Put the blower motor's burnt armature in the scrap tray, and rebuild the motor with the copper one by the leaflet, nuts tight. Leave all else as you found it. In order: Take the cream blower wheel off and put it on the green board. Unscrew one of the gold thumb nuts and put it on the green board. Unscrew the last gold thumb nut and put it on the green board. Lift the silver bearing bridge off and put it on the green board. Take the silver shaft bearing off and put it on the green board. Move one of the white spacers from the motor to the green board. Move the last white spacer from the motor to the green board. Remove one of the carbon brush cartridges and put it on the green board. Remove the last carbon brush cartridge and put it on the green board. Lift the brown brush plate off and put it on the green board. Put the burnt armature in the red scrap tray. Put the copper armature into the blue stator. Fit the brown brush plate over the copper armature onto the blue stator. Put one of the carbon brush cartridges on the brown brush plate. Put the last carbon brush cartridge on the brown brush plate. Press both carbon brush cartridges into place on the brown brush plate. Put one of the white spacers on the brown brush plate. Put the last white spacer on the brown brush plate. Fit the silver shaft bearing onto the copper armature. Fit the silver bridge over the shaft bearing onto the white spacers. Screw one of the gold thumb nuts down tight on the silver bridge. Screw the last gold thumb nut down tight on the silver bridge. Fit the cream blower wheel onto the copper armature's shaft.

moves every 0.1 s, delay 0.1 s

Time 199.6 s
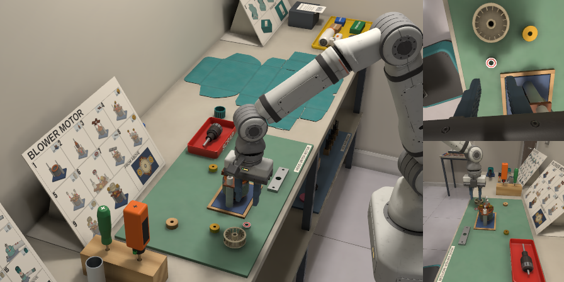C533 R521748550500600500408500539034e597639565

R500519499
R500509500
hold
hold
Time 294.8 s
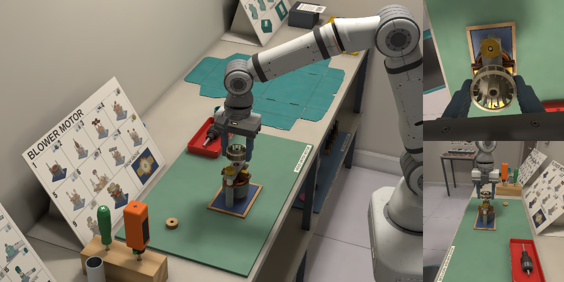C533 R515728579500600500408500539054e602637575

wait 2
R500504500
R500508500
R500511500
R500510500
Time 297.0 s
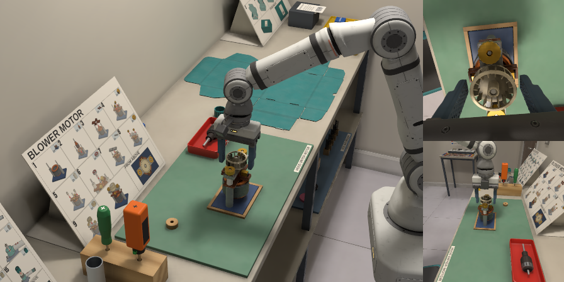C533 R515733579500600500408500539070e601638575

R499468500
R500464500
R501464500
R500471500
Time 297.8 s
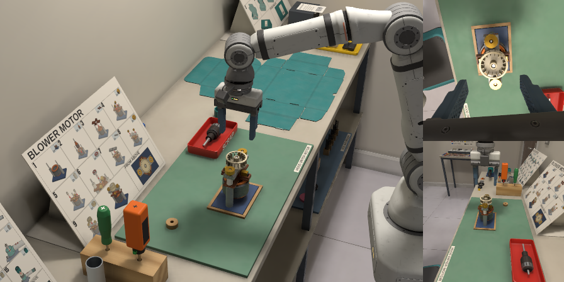C533 R515711579500600500408500539070e607636574

hold
hold
hold
hold
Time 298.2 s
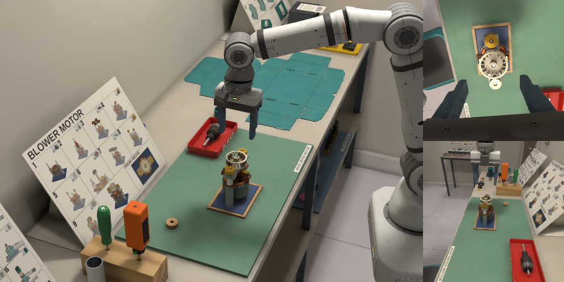C533 R515711579500600500408500539070e607636574

hold
hold
hold
hold
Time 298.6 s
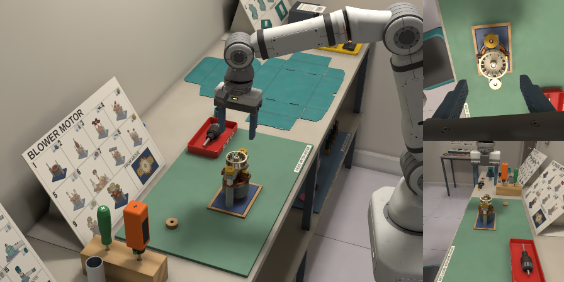C533 R515711579500600500408500539070e607636574

done
